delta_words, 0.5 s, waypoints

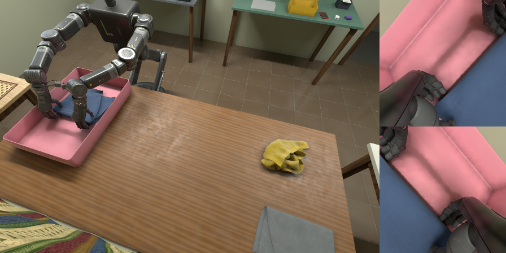R -748 839 682, 2 96 29, -8 29 -95, 49, tips 15 15 124, 21 78 125, 4 79 125, -12 79 122, -28 81 109. L -559 838 621, 15 96 25, 46 -29 84, 49, tips 15 -15 124, 21 -79 125, 4 -79 125, -12 -79 122, -28 -81 109. Base. Camera 870, 2 82 57, 100 -2 0

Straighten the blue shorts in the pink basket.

R up 1 near 3 close 1t500500500i500500500m500500500r500499501l500500500 L left 1 up 1 near 1 open 1t500501500i500500500m500500500r500500500l500500500 B500500500
